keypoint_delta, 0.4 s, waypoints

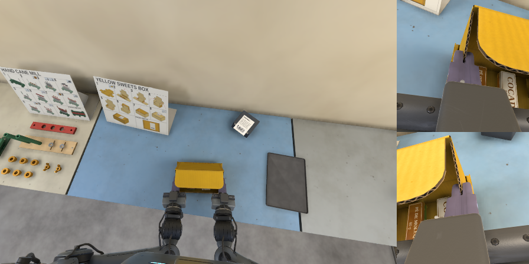R 111 779 53, 7 42 91, 100 2 -8, 2. L -102 778 61, -1 41 91, 100 -2 2, 2. Base. Camera 944, 0 93 36, 100 0 0

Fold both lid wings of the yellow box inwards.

R497564469508433519499434520 L501565468492433519501433519
